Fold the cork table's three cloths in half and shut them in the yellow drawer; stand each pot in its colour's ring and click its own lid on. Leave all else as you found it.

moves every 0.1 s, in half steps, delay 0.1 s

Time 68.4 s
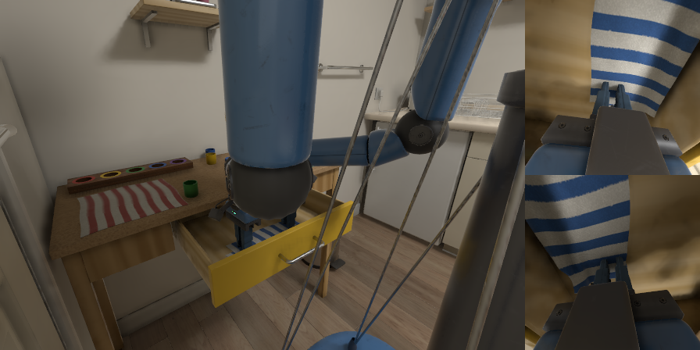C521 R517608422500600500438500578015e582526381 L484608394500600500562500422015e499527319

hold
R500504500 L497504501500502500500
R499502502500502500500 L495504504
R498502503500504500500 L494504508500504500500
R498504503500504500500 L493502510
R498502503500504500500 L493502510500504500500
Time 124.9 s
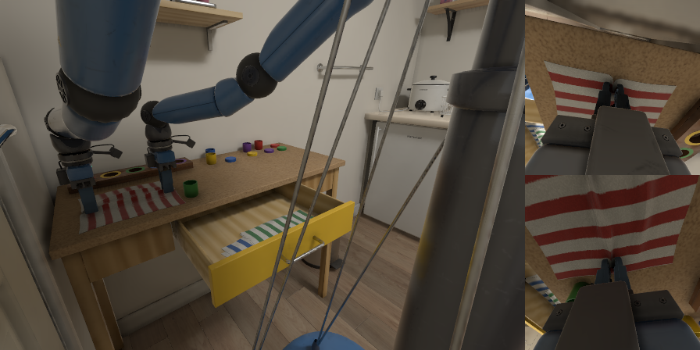C521 R423579428500600500442500582011e495497404 L382579399499600500442500581012e440501346

R499506501500500500494 L499506501500500500494
hold
hold
hold
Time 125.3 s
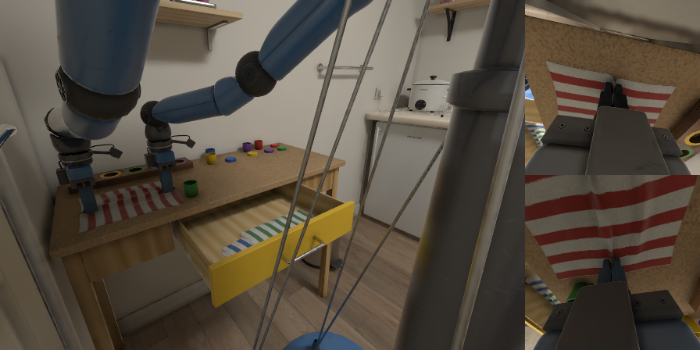C521 R423579429500600500442500581003e495496404 L382579399499600499442500581007e439501346

R500508500
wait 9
R500506500
hold
R500508500
hold
hold
hold
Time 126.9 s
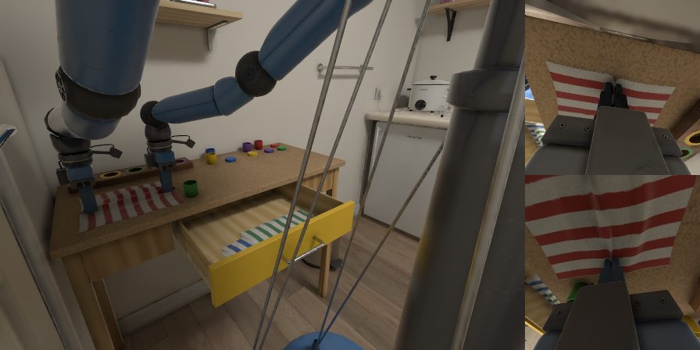C521 R423579428500600500442500581003e495496404 L382579399499600499442500581007e439501346

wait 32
R500498500 L500498500
R500488500 L500488500
R500474500 L499476499
R503462500 L499464499
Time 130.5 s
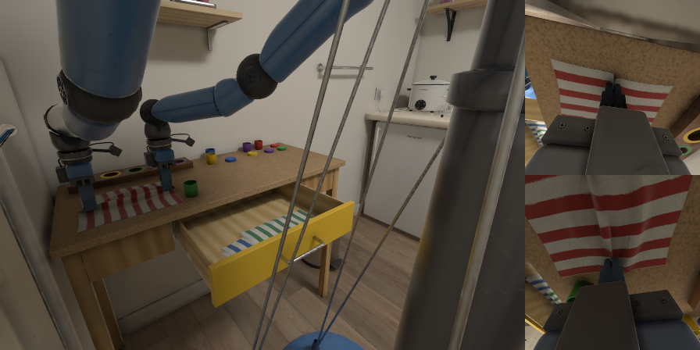C521 R423577429500600500442500581003e496497404 L382577399500600499442500581003e440502346

R501458499 L500456500
R501458499 L500456500500498500500
R501460499500498500500 L500460500
R500460500 L500460500
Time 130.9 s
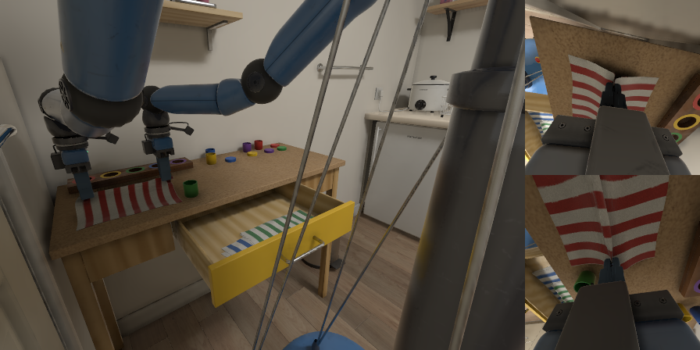C521 R423568428500600500442500581003e498500403 L382568399499600500441500581003e441503345

R500460500 L500460500
R500460500 L500460500501500499500
R501460501503500500500 L500458500503500500500
R501458501506500503500 L500458500506500503500
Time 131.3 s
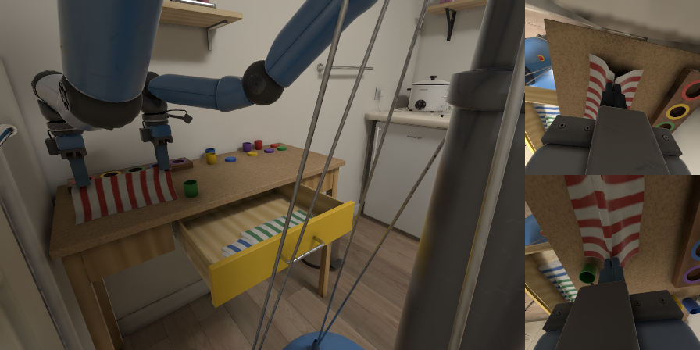C521 R423559428499600500441500581003e499501403 L382559399500600501441499581003e441503344

R501460501507500505500 L501460501507500505500
R501460501508500506500 L500460503508500506500
R500458503508500506500 L498458504508500506500
R500458503508500506500 L500460503508500506500
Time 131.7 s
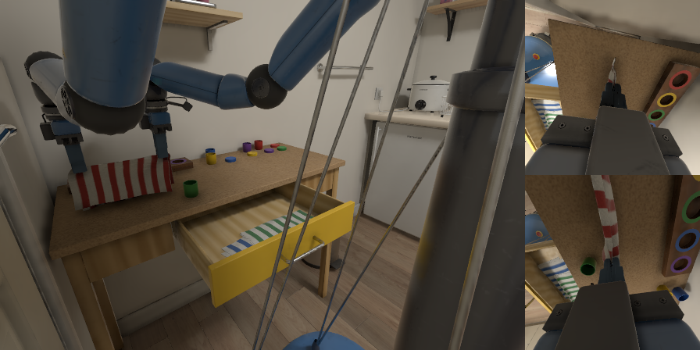C521 R423550429495600505442493581003e501503401 L382550399496600506441492581003e442505343

R500460503510500505500 L500460503508500506500
R500462503510500505500 L500460503508500506500
R500462503508500506500 L500462503508500506500
R500466503507500505500 L500466503505500506500
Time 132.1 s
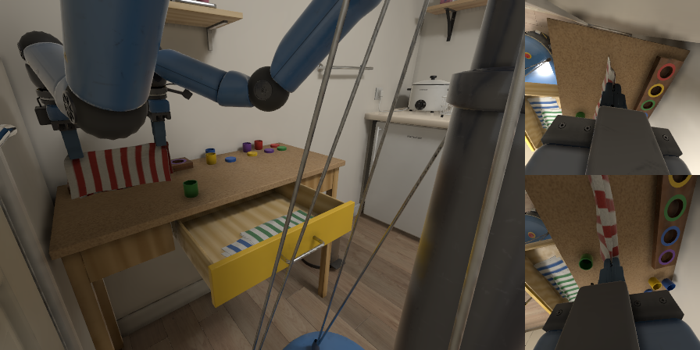C521 R423541430491599512442485580003e502504400 L382541400491599513442484580003e444507341

R501474501506500503500 L499474501504500504500
R499482501 L499482501504500502500
R500490500501500501500 L500492500
R500496500
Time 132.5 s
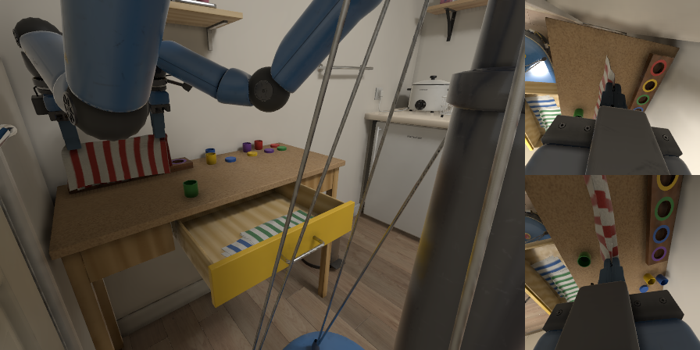C521 R423536430489598515442481579003e502504399 L382536400489598516442480579003e444507341

hold
hold
hold
hold
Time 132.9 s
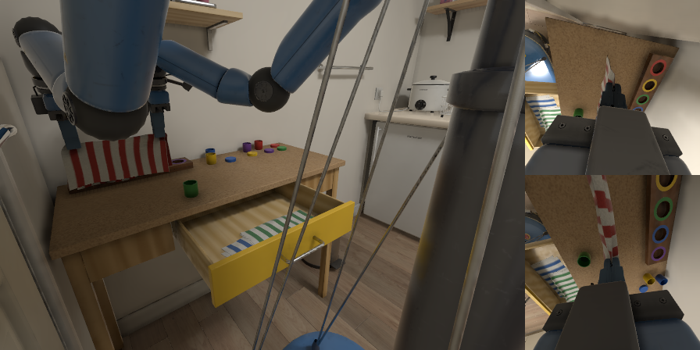C521 R423536430488598516442480579003e502505399 L382536400489598516442480579003e444507341

L501498501
hold
hold
L501500499
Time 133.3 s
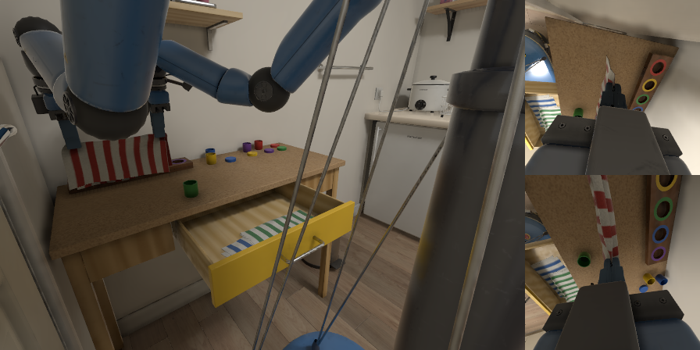C521 R423536430488598516442481579003e502505399 L382536401489598516442480579003e444507341

hold
hold
hold
hold
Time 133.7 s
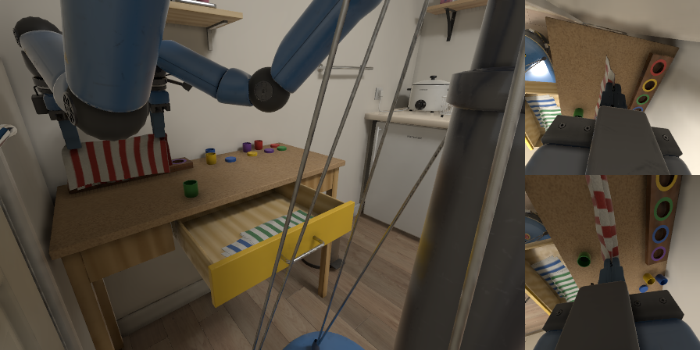C521 R423536430488598516442481579003e502505399 L382536400489598516442480579003e444507341

hold
hold
hold
B500499499
B497493491
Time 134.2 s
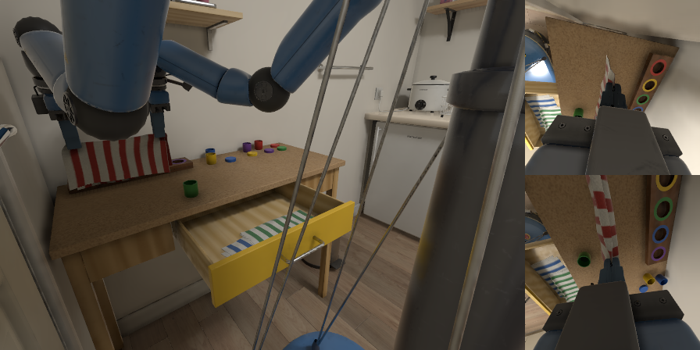C521 R423536430488598516442481579003e502505399 L382536400489598516442480579003e444507341

B491482477
B484471462
B480464452
B479461449
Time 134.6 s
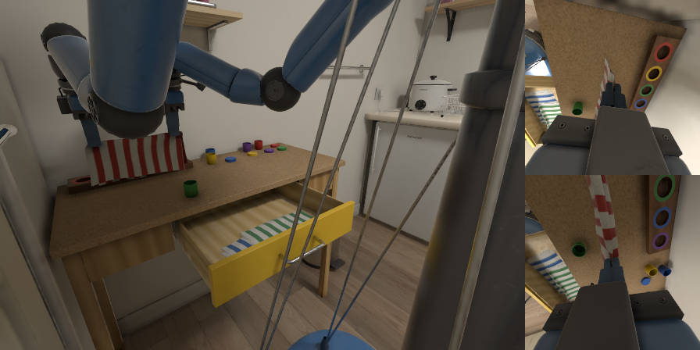C521 R435536439490598517448481583003e514505404 L393537412491598517448481583003e452507350

B481464453
B486473463
B492485478
hold
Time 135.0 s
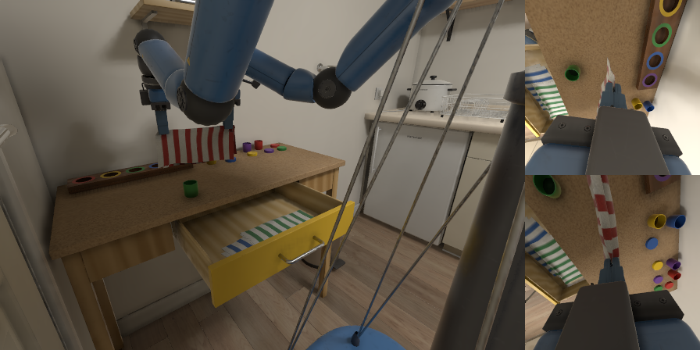C521 R472535459491598517460481590003e542505412 L426535439492598518460480590003e473507367

hold
R494502498501502498500
hold
hold
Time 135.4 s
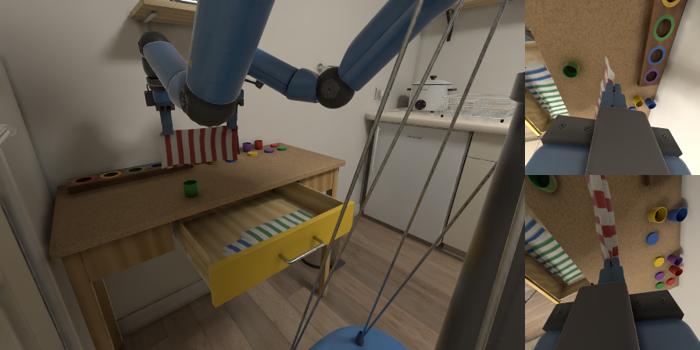C521 R472536459492598518461480590003e544505412 L426536439493598518461480590003e474507368

hold
hold
R497500498
hold
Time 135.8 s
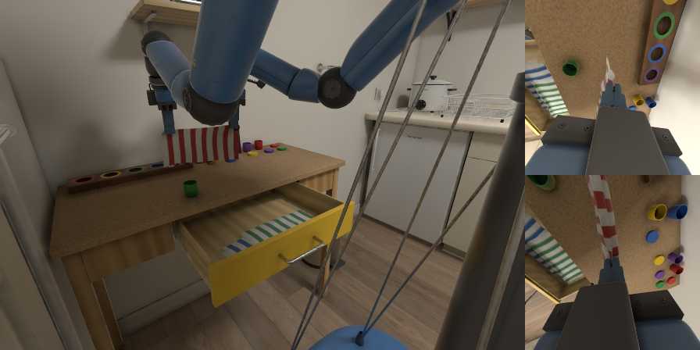C521 R474536460492598518462480590003e544505412 L428536440492598518461480590003e474507368

hold
R508498496502498501500 L510498492502498501500
R517498490505496503500 L520496485505496503500
R526498484508494503500 L530496474507494505500
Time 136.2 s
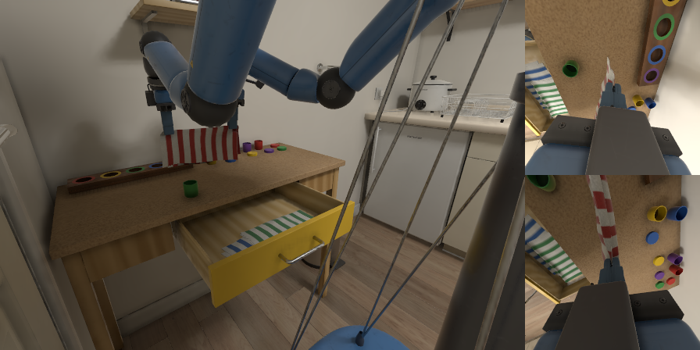C521 R474536459492598519461480590003e544505412 L427536439492598519460480590003e475508367

R528496480509492504500 L536496466509492504500
R529496479509492504500 L537496465509492504500
R530496477509492504500 L536498466509492504500
R529498479509492504500 L536498466509492504500
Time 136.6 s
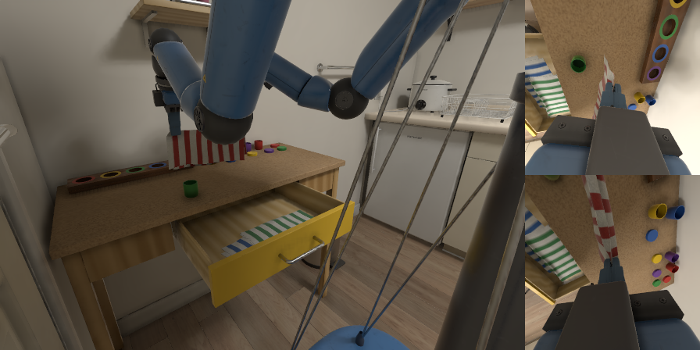C521 R480535455487596524457473586003e551512407 L435535432488596524457473586003e482515359

R529500479509490504500 L535498463508492506500
R528500473508492503500 L533500462507494505500
R526502469507494505500 L532504461507494505500
R526504467505496503500 L530504460505494503500
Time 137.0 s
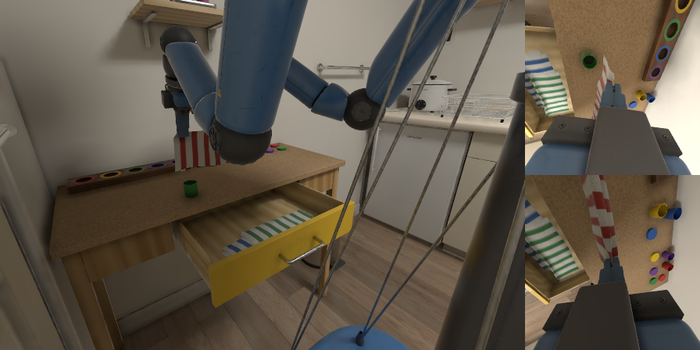C521 R486535450483594530453466581003e560517401 L442535425483594530453466581003e490521349

R526506467506496502500 L530506457505496503500
R524506465505494503500 L528506459505496503500
R524506465505494503500 L530506460505494503500
R526508467505496503500 L530508460505494503500
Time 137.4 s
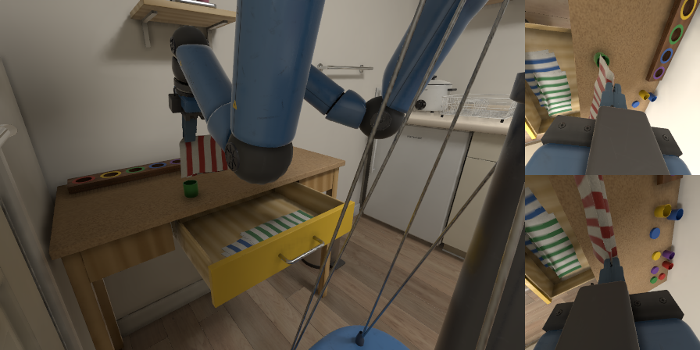C521 R491536442479592533451461578003e568521395 L449536415479592533451461578003e497525338

R524512468503496502500 L527512461503496502500
R520520470500496500500 L524520465500498500500
R517530475497498498500 L520530470495498497500
R514540480492500494500 L515540479492498494500
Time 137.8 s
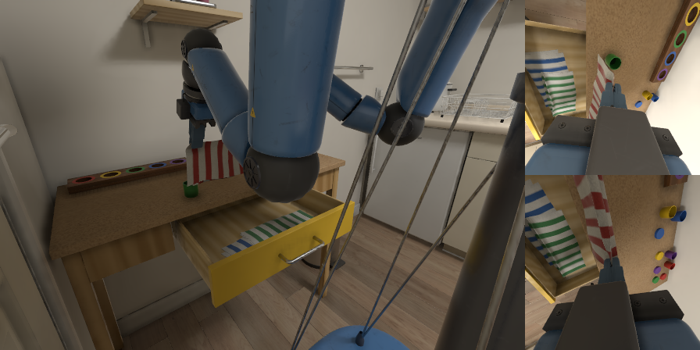C521 R497539435476591534449458575003e576524391 L455539407476591535449458575003e504526327

R513548482488500492500 L511548484490500493500
R510552485488500492500 L510552485488500492500
R509552487487500491500 L510552485488500489500
R508552488487500491500 L508552488488500489500
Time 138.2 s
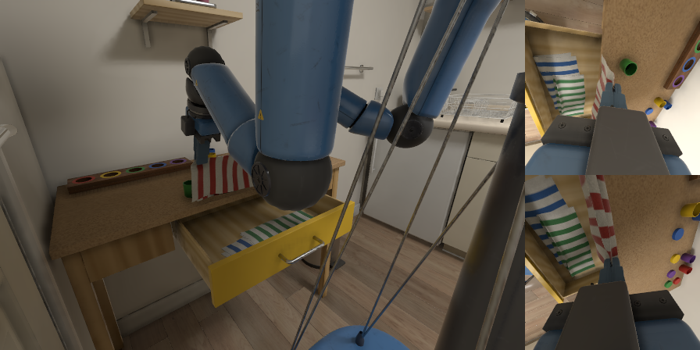C521 R499549431481594528447466578003e580525389 L458549403481594528447466578003e506527323

R506552492485500490500 L505552493485500490500
R503552495485500490500 L502552497484500491500
R502552497485500490500 L502552497485500490500
R504548498485500490500 L503548495487500491500
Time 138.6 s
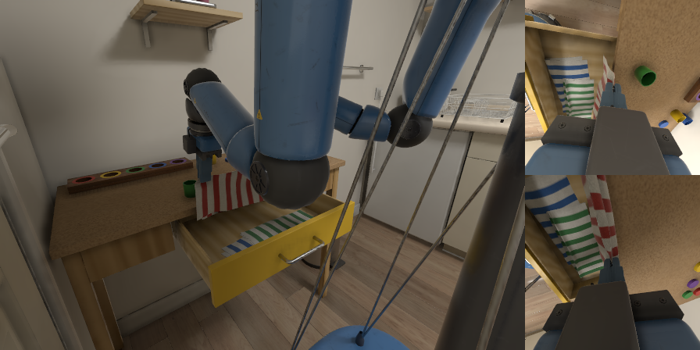C521 R501561429488598517445479581003e579525390 L459561401488598517445479581003e505527325

R502542497488500492500 L502542497488500492500
R502532497492500494500 L502532497490500493500
R502522497493500495500 L499522497493500495500
R501510498 L501510498497500498500
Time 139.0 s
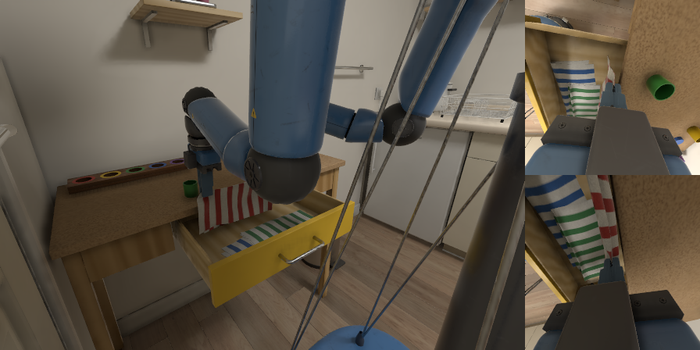C521 R501571429495600508444490582003e577524392 L460570400495600508444490582003e503526328

R500502500
hold
L500500500
hold
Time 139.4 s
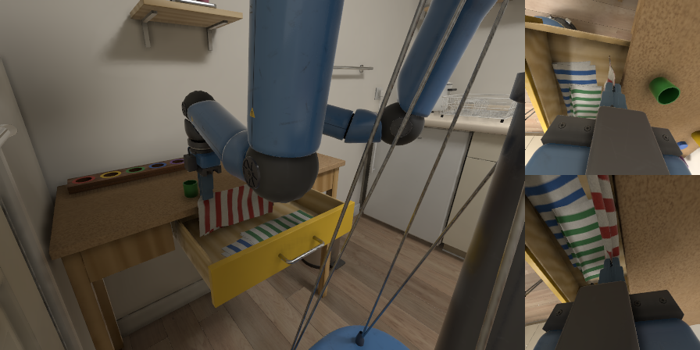C521 R501572428496600507444492582003e576524392 L460572400496600507444492582003e503526329

hold
R502500501
hold
hold
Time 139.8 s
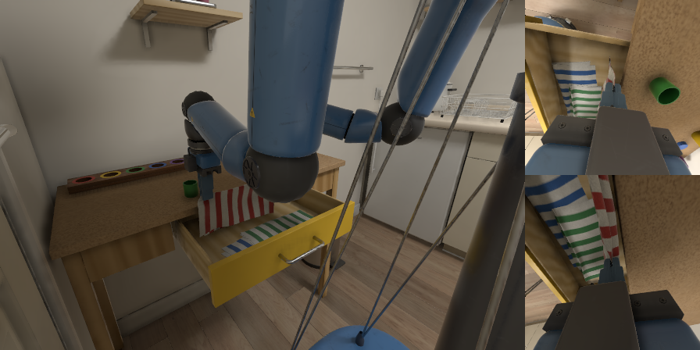C521 R501572429496600507444492582003e576524392 L460572400496600507444492582003e503526329

hold
hold
hold
hold
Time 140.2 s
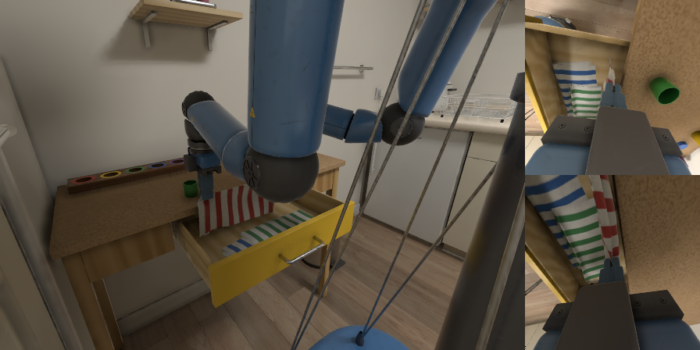C521 R501572429495600507444492582003e576524392 L460572400496600507444492582003e503526329

hold
R502506501 L500506500
R502514501498498499500 L501514498498500499500
R501522498 L501522498
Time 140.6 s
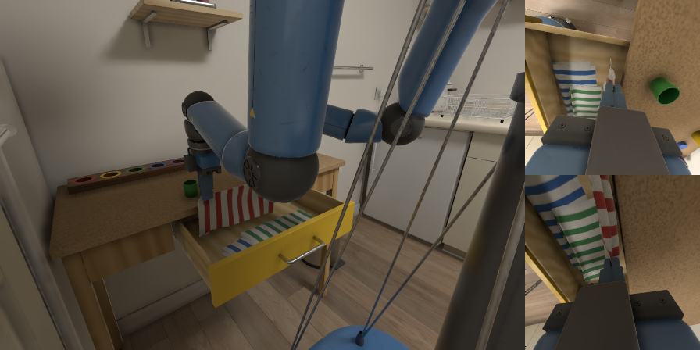C521 R501573429495600507444492582003e576524392 L460573400496600507444492582003e503526329

R501524498498500499500 L501526498498500499500
R505526493497500498500 L506526492
R508522488 L509524487498500499500
R513520482498500499500 L511522484497500498500
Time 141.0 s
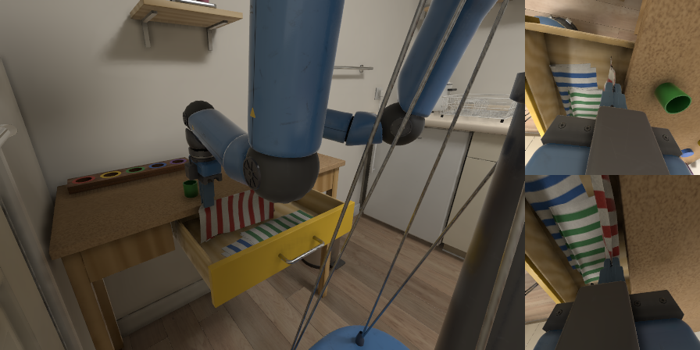C521 R502578428497600505443494582003e576524392 L460578399497600505443494582003e504526328

R514518480498500499500 L513520482
R514516480498500499500 L514518480498500499500
R514516480498500499500 L515518479
R515516479498500499500 L515520479498500499500
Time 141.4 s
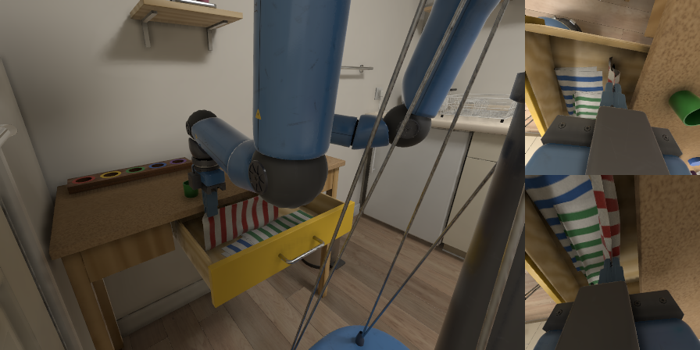C521 R505582424498600504443496582003e579525390 L463583395498600504443496582003e505527325

R515518479498500499500 L514520480
R513518482498500499500 L514520480498500499500
R514518483 L513520482
R513518482497500501500 L513522482
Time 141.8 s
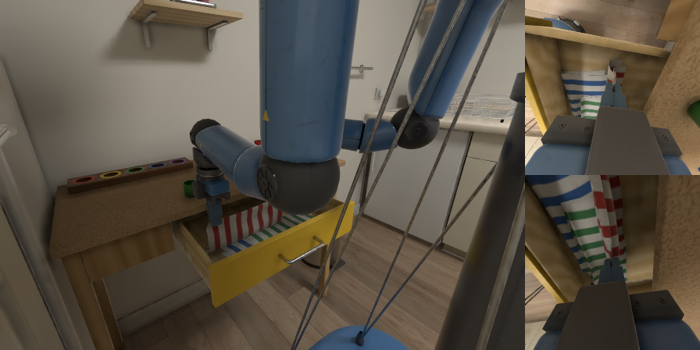C521 R508586420499600502443497582003e583526388 L466587391499600503443497582003e508527321

R514518480 L514522480498500499500
R514518480 L513520482
R513518482 L514520480
R513520482498500499500 L514522480
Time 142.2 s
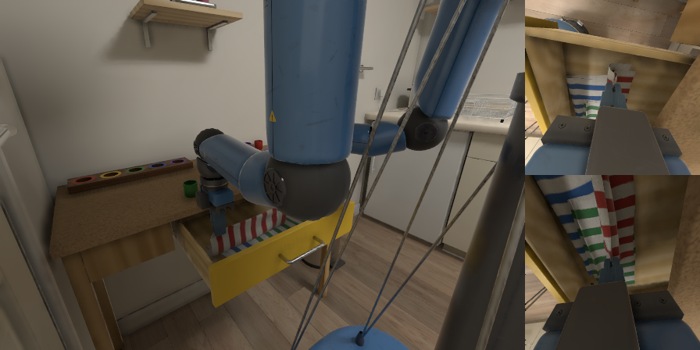C521 R511590415498600501443498582003e586526387 L469592387499600502443498582003e510526317

R514520480 L513522482498500499500
R514518480 L513522482
R514518480 L513520482
R514518483498500499500 L514520480
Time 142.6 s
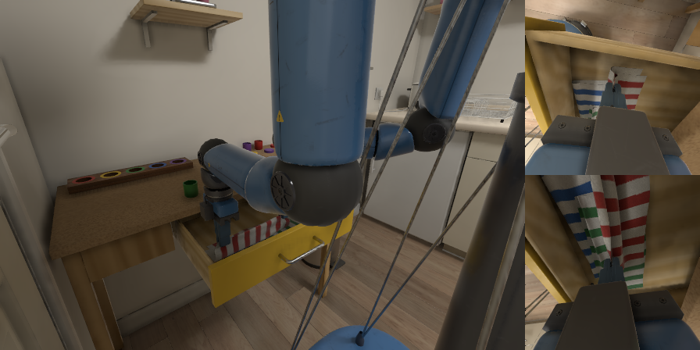C521 R513595411499600501443499582003e589526385 L472597383500600501443499582003e512526314

R514518483 L513520482
R511518484 L511520484498500499500
R510516485 L510518485
R508512488 L509514487
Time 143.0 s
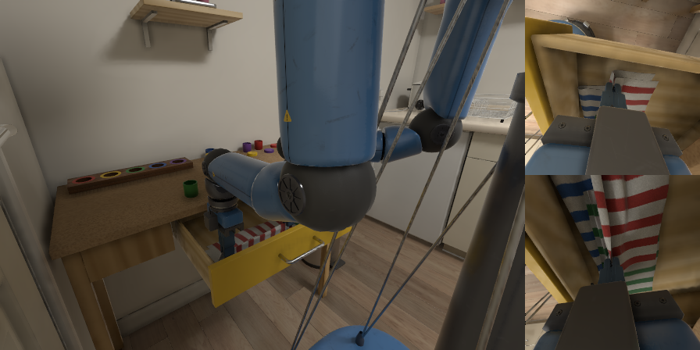C521 R516599407499600500443500582003e592527384 L475602379500600501443499582003e514526311

R507508490 L506508492
R503504495498500499500 L502504497
L501500498
hold
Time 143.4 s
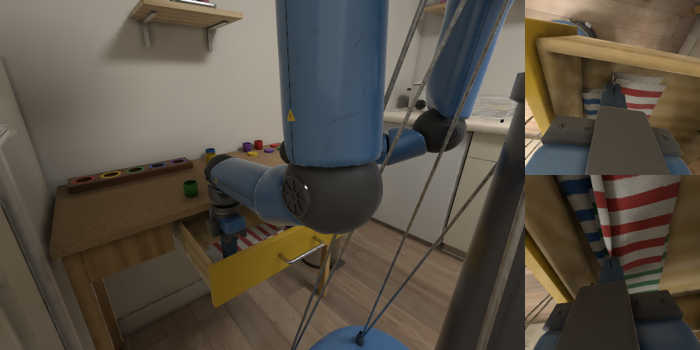C521 R518601405500600499443500582003e593527384 L476604377500600500443500582003e514525309

hold
R500498500501500498517 L500500500499500502517
hold
R500500500500500500500
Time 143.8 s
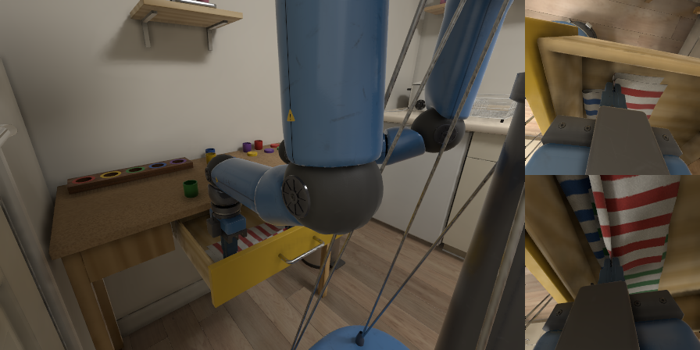C521 R517601405500600500443500582003e593527384 L476604377500600500443500582003e514525309

hold
hold
hold
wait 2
R505494493 L503494495501500498500
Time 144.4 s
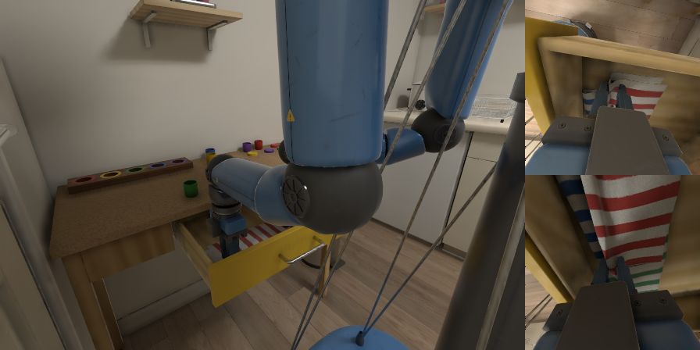C521 R517601406500600499443501582020e593527384 L476604377499600500443500582020e514525309

R509488487 L507488490
R510478485502502501500 L509478487
R508468488 L511468488
R505464493500500500500 L505460493
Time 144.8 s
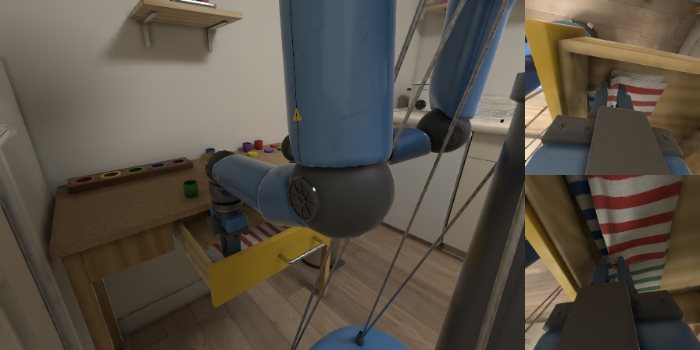C521 R519597403500600500444500583020e596527383 L478600375500600500443500582020e516525307

R501462498500500500504 L500458500498498499504
R498462503 L498458503
R494464508500500500508 L495458507500500500508
R493464510 L494458508
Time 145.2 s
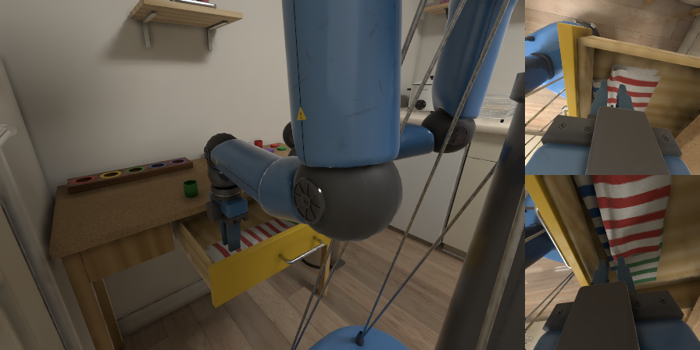C521 R519589403500600500444499583020e597527383 L478591375501600500443500582020e516525305

R492464509500500500507 L493456510500500500513
R492464509 L492456512
R492464512500500500512 L492458512500500500512
R493462514 L491460513
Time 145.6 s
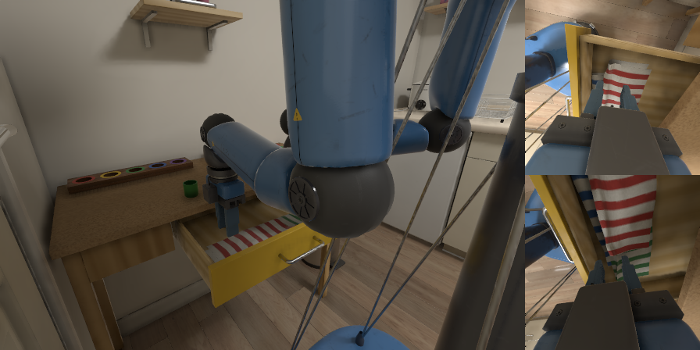C521 R518581405499600500444499583040e595527383 L476581377500600500443500582040e516525307

R491462513498500499510 L490460515500500500510
R491464513 L491462513
R491468513501500498504 L491466513500500500505
R493474510 L493476510
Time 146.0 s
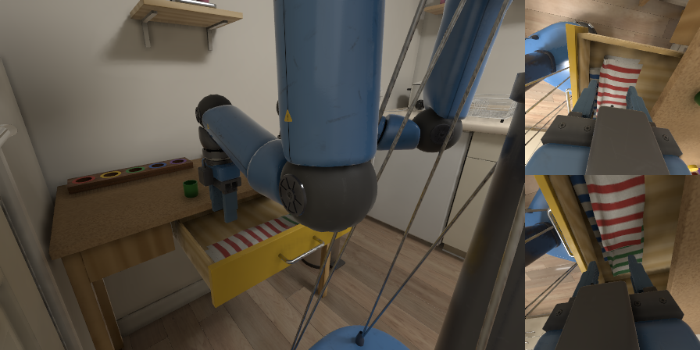C521 R516573408500600500444500583060e592527385 L474573380500600500443500582060e514526311

R495480507 L495482507
hold
R500498500 L500498500
hold
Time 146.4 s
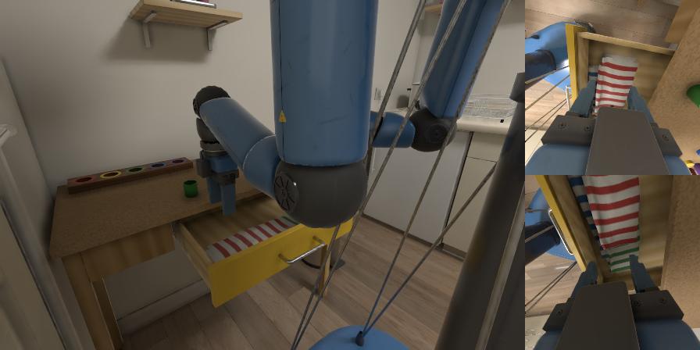C521 R515569409500600500444500583060e590526385 L473570381500600500443500582060e512526313

hold
R508502496500500500497 L497496505500508500500
R516504491 L491494513500516500500
R524506487501500503500 L485490519500522500500
R530508484501500503488 L481488524500528500503
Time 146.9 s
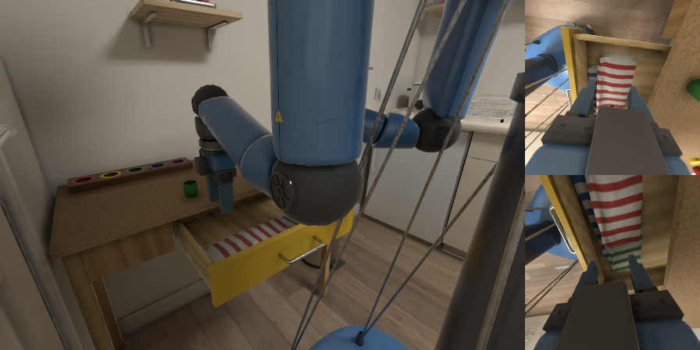C521 R517570408500600500444500583057e591527385 L472569383500600500450500586060e511526315

R534510482502498501500 L482488526500532500500
R533510484502500501494 L482488526500532500500
R533510484502500501500 L482486526500532500500
R531510483502500501494 L480486525500532500500
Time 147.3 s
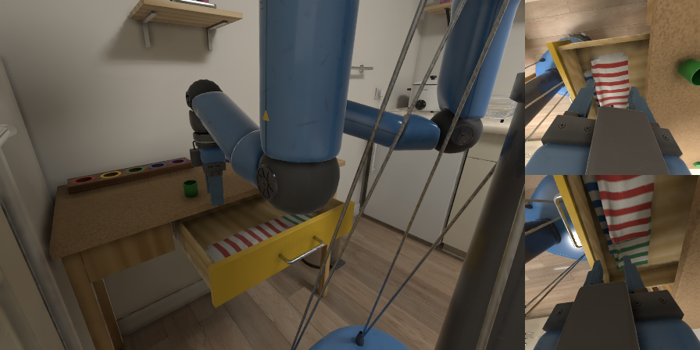C521 R524572404498600501443498582039e600527382 L468566389501600500472500596063e508527321

R531510483 L480488525500532500500
R534510482502500501494 L481488528500532500500
R534510482 L481488528499532502500
R534510482502500501494 L482488526499532502503
